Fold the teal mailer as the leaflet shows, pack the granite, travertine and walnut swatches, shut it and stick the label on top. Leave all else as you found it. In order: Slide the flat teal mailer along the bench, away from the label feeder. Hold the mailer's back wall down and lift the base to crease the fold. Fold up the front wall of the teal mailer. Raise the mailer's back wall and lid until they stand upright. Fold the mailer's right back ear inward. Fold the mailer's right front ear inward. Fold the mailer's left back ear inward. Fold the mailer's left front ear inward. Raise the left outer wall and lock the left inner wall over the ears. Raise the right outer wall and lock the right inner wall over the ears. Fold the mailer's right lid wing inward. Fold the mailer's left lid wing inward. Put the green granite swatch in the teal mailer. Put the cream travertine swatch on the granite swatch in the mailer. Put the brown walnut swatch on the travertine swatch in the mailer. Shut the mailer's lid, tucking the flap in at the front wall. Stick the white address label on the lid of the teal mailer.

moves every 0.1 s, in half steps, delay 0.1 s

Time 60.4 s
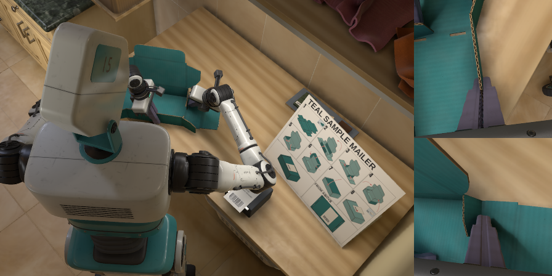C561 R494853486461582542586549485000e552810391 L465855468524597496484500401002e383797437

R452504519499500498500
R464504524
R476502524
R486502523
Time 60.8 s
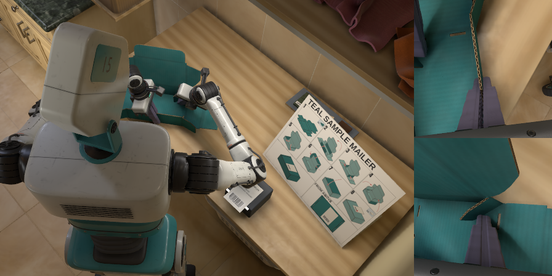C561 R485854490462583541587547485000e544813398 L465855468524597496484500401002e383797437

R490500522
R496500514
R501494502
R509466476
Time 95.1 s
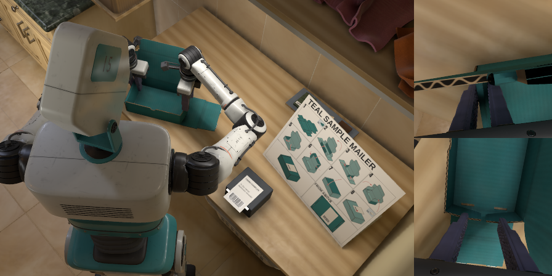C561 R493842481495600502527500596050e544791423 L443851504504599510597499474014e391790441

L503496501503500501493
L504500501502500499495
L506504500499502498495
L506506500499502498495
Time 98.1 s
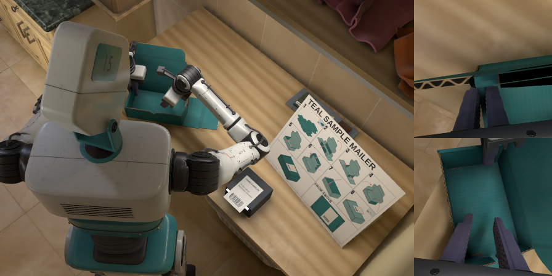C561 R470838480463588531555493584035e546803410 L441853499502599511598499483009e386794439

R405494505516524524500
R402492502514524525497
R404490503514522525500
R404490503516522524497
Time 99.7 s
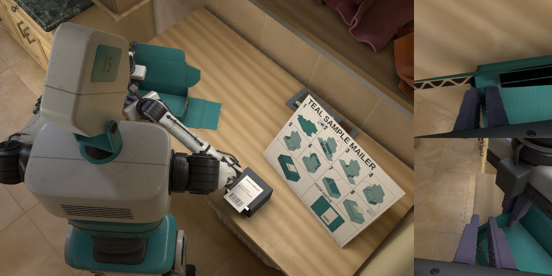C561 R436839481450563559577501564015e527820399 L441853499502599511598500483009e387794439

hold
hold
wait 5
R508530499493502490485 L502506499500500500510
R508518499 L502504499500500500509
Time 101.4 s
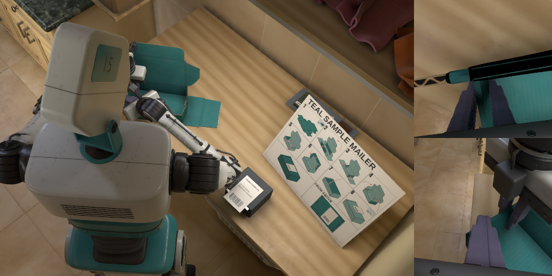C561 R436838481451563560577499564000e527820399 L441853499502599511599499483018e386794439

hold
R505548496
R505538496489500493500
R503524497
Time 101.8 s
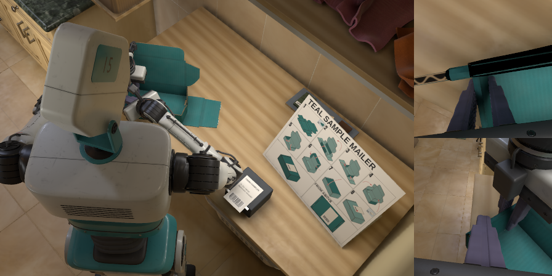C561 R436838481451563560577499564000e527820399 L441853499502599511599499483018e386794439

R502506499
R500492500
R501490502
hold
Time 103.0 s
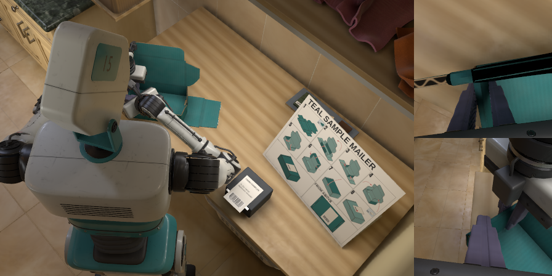C561 R436837481453567557577500564000e526819402 L441853499502599511598499483018e386794439

L492496501501498502500
hold
L498498501500500500504
L500496500
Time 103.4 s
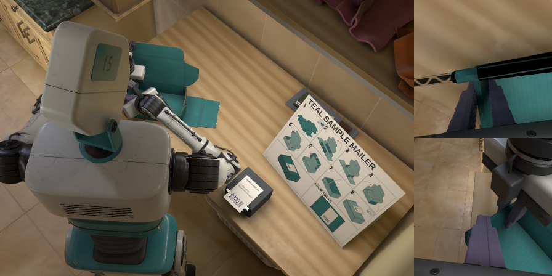C561 R436837481453567557577500564000e526819402 L440853499502599511599500484016e386794439

L500496500500500500504
L500494500
L500494500
L500496500500500500504
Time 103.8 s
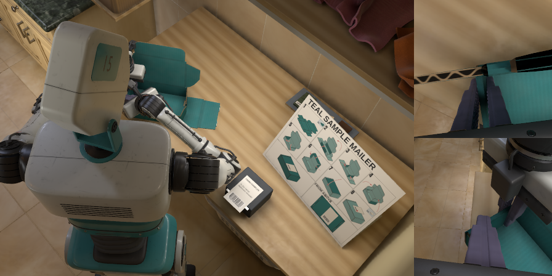C561 R436837481453567557577500564000e526819402 L440852499502599511599500483011e386794439

L500496500498500501504
hold
L502498499500500500504
hold
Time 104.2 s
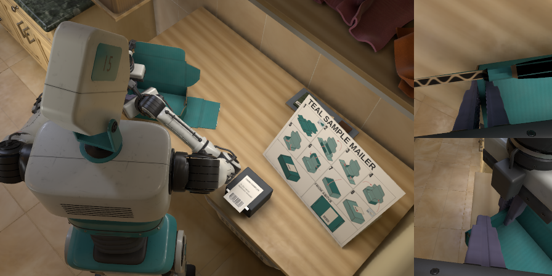C561 R436836481453567557577500564000e526819402 L440851499501599511599500483009e386794439

hold
R498502501500498500500 L500502500497498499506
R497504499 L500506500
R499510498501498502500 L500506500500500500500
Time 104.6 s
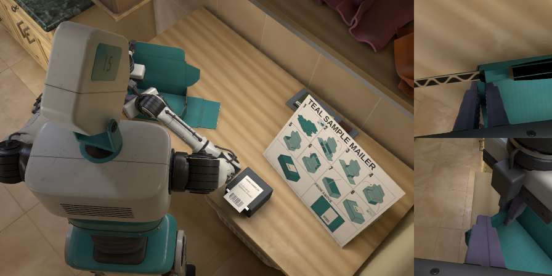C561 R436837481453567557577500564000e526818402 L440852499502599510599500484009e386794439

R501518497 L500504500
R503522497 L499502498
R503526497 L499500498
R505530496497500497500
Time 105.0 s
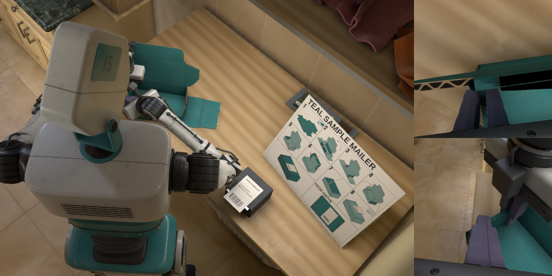C561 R436838481451565558576500565000e527819400 L439853499502599511599500484009e386794439

R503536497 L502502499
R503538497
R503540497 L502502499
hold
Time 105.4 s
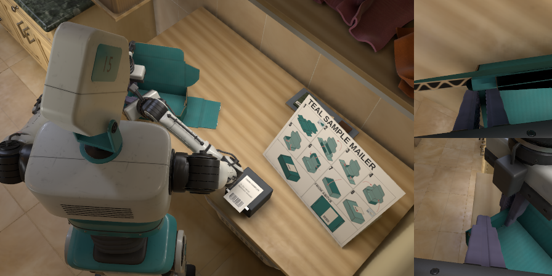C561 R436839481450564559576500565000e528819399 L440853499502599511599500483009e386794439

hold
hold
hold
hold
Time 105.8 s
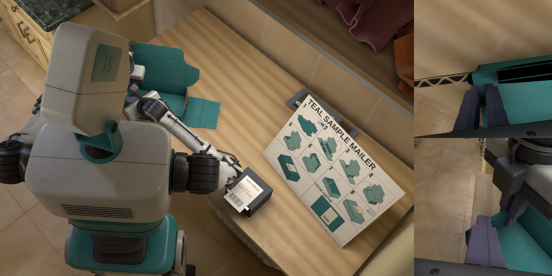C561 R436839481450564559576500565000e528819399 L440853499502599511599500484009e386794439

R503526495 L501498497500500500510
R503514495 L501494497500500500509
R501506497
R500502500
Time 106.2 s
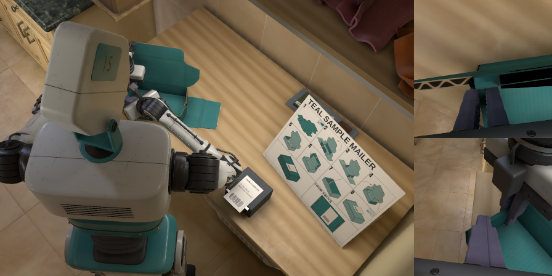C561 R436839481451565558576500565000e527819400 L440853499502599511599500483009e386794439

R500508500
R501516497
R503522497
R503530497
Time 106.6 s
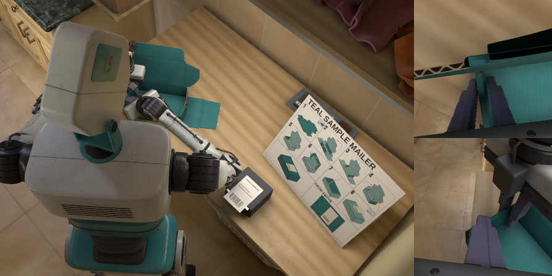C561 R436839481451566557576500565000e527819401 L440852499502599511599500483018e386794439

R503534497
R503536497
R503536497
hold
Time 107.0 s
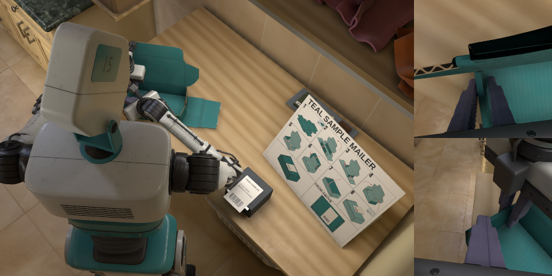C561 R436839481450564559576500565000e527820399 L440852499502599511599500484018e386794439

R503524497
R504510499
R500494500
R498480501
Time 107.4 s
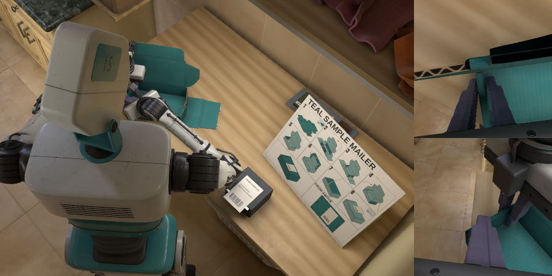C561 R436839481451566557576500565000e527819400 L440852499502599511599500484018e386794439

R498478501
hold
R501498502
hold
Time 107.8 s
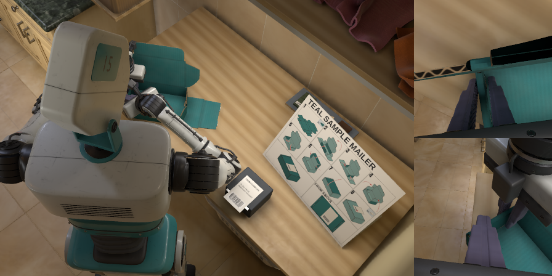C561 R436836481452567556576500565000e526818403 L440852499502599511599500483018e386794439

hold
hold
R529500497491506499540e518492505 L498466494501500497540e483492505
R559500494483512499540 L496434489503502495540e471488507
R573498494479514498540 L495428483504508492540e465492503
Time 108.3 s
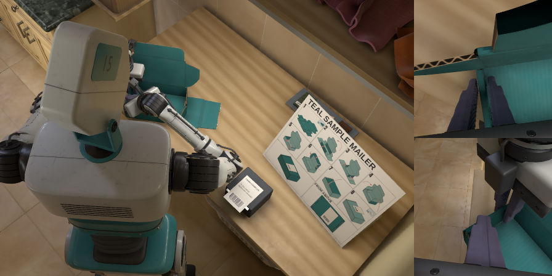C561 R443836481455570555579503561000e529817403 L439845498504599512599498483018e383793440

R573500492476514497540 L495442478503512491540e463498497
R571500492478514496540 L490462476502520487540
R571500492479514498540 L487480473503530482500
R571498492479514498524 L486488469503534482500
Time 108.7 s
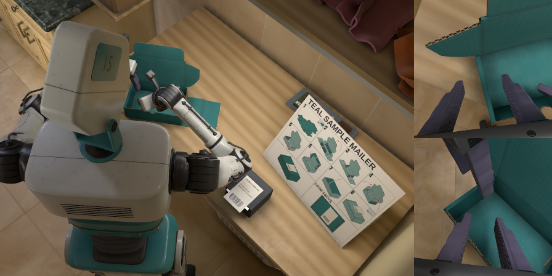C561 R456836479460579547584511553050e534815403 L438836493513598514595491471063e376793439

R571498492478514496500 L486488469503534482500
R571500492478514496500 L486488469503534482500
R571500492478514496500 L486488469501534483500
R573498492478514496500 L497492476503534489500
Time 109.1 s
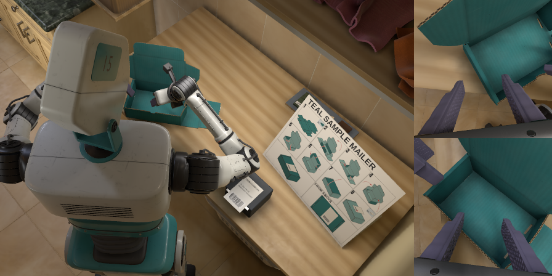C561 R474835477467587536590517540063e542811404 L434833485531594510581479445063e361797432

R571498492479514498500 L507498483505536496500
R570498490479514498500 L517502488507536502500
R570500490478514496500 L523504493506536506500
R563504495479512492500 L525506494507538508500
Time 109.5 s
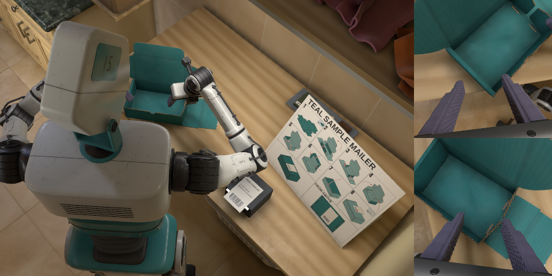C561 R487835475471592527593521529063e546808404 L437833483534594506565481426063e361797432

R558512498480512490500 L524504497509538508500
R552518500481512487500e514478517 L524506497509536508500
R550518499483510485500e519468519 L524506497509536508500
R552518498483510485500e521464521 L523506495509536508500
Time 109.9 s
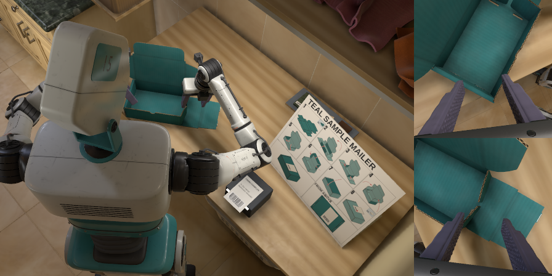C561 R500837475480597515597517517063e549803407 L442834482529596503542489410063e366794436

R551520501481512487500e519466519 L524504497508536506500
R544526501484514490500e517472514 L528506502506536506500
R535528504489518493500e516478505 L536506508506536506500
R530532503494522495500e510492497 L544510513507536508500
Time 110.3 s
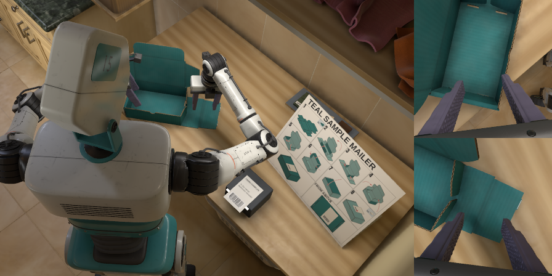C561 R510842475490599504599510506063e553796410 L448835482525597500516496401063e372791439

R528534504495524497500 L548510520505538509500
R528536504496526499500 L551510524504538507500
R525534505497524499500 L549508522504534505500
R513520502499514498500 L530504514503520503500
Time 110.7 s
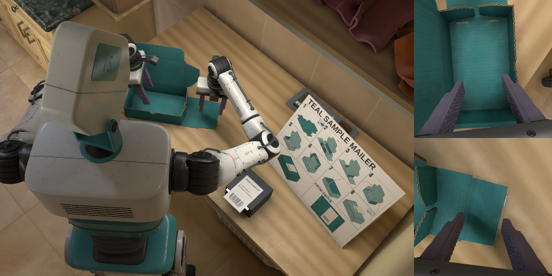C561 R517851476493600501599508485063e554797409 L460838487518598497485499401063e389784444

R504506501
hold
R500500500500500500500
L501506502
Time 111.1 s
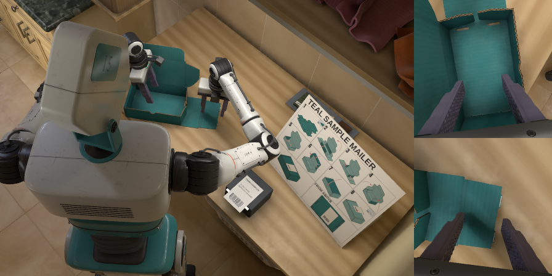C561 R517851476493600502598507483063e554797409 L461838487517598497482500402063e390783444

R500500500 L501532502
R499500503 L503560501
R497514503 L503574501
R492528502 L503572501
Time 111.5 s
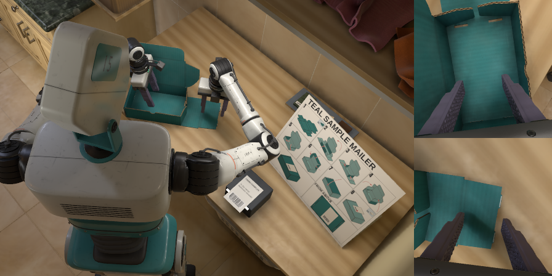C561 R517852477493600502598507483063e554797409 L461846488517598497483500402063e391786443

R492530501 L500554500
R492520501 L500532500
R494510500 L501518502
R492504501 L500518500
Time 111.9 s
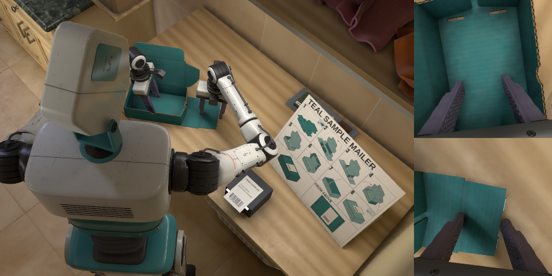C561 R516856477493600502598507483064e553798409 L461856488518598497483500402063e393790441

R490504501
R490504503
R490504503
R490504503
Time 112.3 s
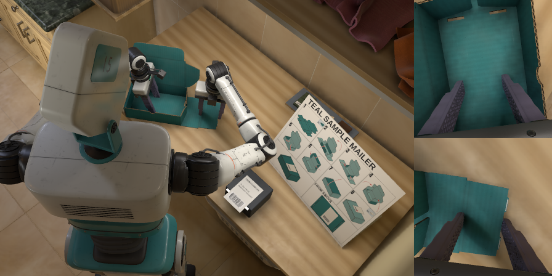C561 R515857477494600501598506483064e552799409 L461856488517598497483500402063e393790441

R490502503
R490496503500498506500
R490486503501498510500
R490476503502500514500
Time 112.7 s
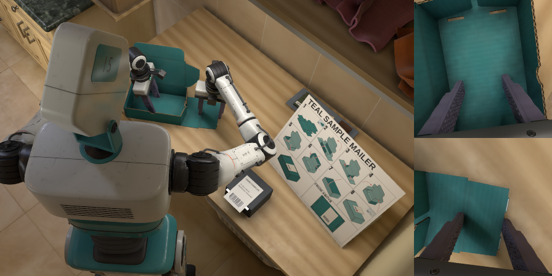C561 R515855477492600501598508483065e552798409 L461856488517598497483500402063e393790441

R489460504505500523500
R484446503510500531500
R477436505513500534500
R471430507513502536500
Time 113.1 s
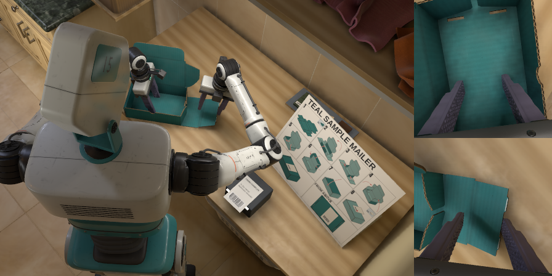C561 R513845477474596507595527484064e557797405 L461856488517598497483500402063e393790441

R461432508515504535500
R451436509515504535500
R441442512513504536500
R433450515513504534500
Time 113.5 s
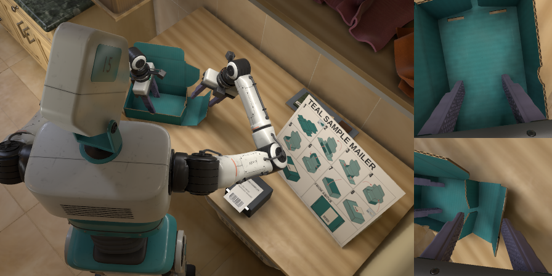C561 R505832478454587517586548485064e559798401 L461856488517598497483500402063e393790441

R423464516513504527500
R417478516510506520500
R419492517506504511500
R433500515
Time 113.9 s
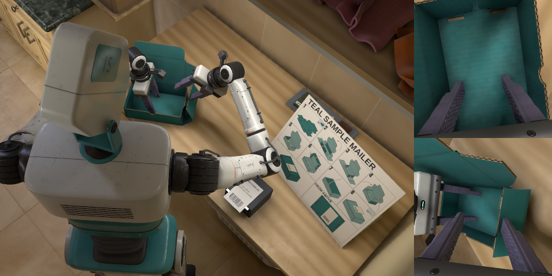C561 R486825482440576526576564487063e554804401 L461856488517598497483500402063e393790441

R489496504503500501500
R548488493503502501500
R588492487502502499500
R598498486
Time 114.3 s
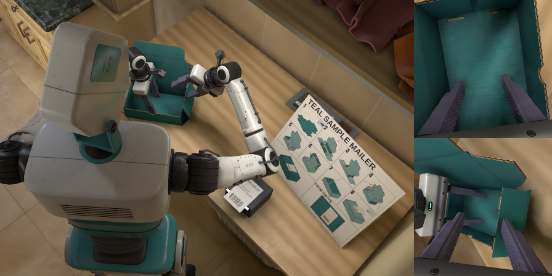C561 R493823480441575528576564487064e557802398 L461856488517598497483500402063e393790441

R600502485499500498500
R600510485499500496500
R587536491499500496500
R568558497499500496500
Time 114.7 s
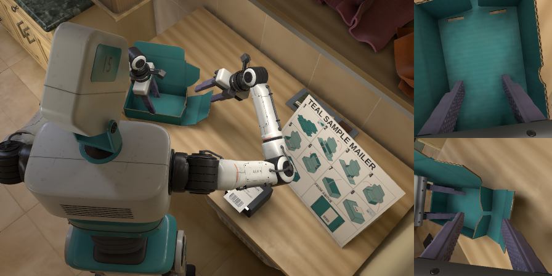C561 R513826477442577528577563487063e565798389 L461856488517598497483500402063e393790441

R538546501
hold
R501502502499500498500
hold
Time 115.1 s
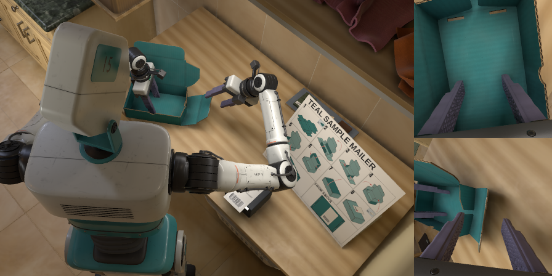C561 R518832477443577528577562487063e566799387 L461856488517598497483500402063e393790441

R501502502
hold
R501504504
hold
R499504504
hold
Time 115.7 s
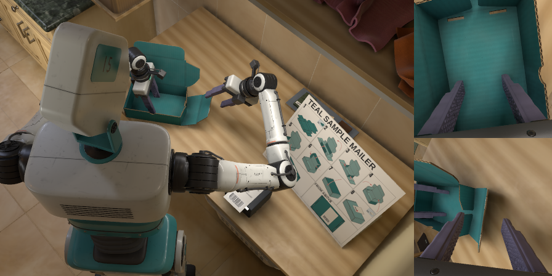C561 R518832477443577528578562487063e565798387 L461856488517598497483500402063e393790441

hold
hold
R522514497499500504474
R542530493500500506500
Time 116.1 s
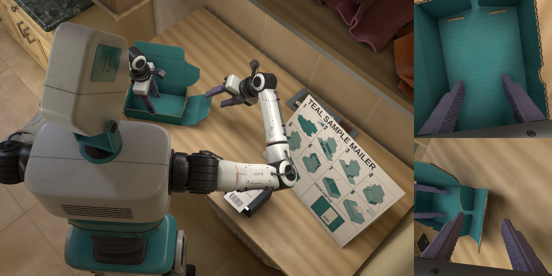C561 R518832477443577528577562487063e565799387 L461856488517598497483500402063e393790441

R542544493500500506500
R526552496
R501548502
R481540506
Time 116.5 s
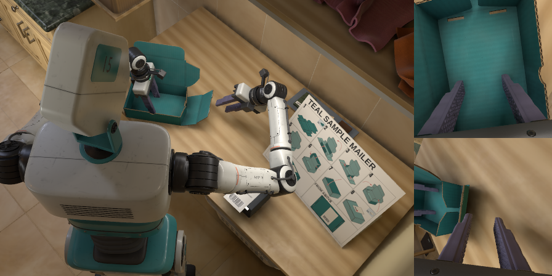C561 R525841476440575527575565487037e566800383 L461856488517598497483500402063e393790441

R468532506
R463526508
R465520509
R469514508
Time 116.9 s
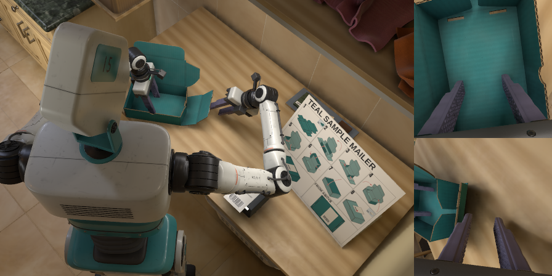C561 R518848477440575527575565487037e562804384 L461856488517598497483500402063e393790441

R467492508
R459470509
R455464510
R453468511500500500500
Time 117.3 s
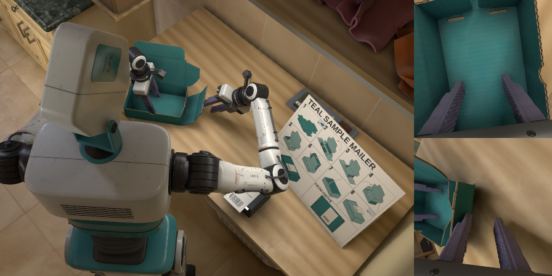C561 R510844479440575528575564487037e560805386 L461856488517598497483500402063e393790441

R451476511
R447482511
R447492511
R449498512
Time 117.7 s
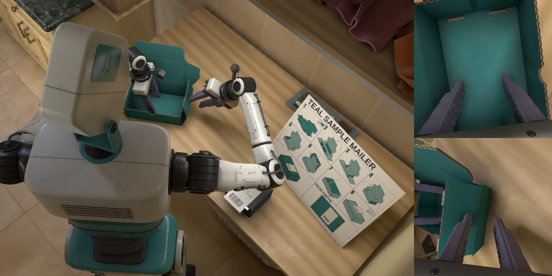C561 R499839480441576528576564487037e558805390 L461856488517598497483500402063e393790441

R469500508
R489500506
hold
hold
R485512507
